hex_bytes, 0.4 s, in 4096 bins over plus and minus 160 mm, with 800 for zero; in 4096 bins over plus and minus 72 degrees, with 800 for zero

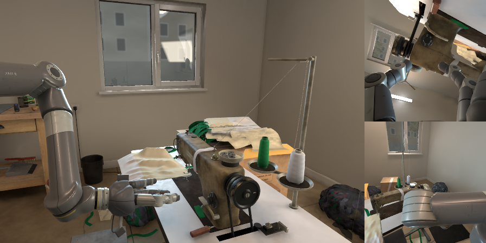R -44 392 645, 92 16 35, -39 34 86, 56, tips 0 -41 176, 30 123 158, 0 38 178, -30 122 159. Camera 1302, 0 24 97, 100 -1 0

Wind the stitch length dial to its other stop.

done
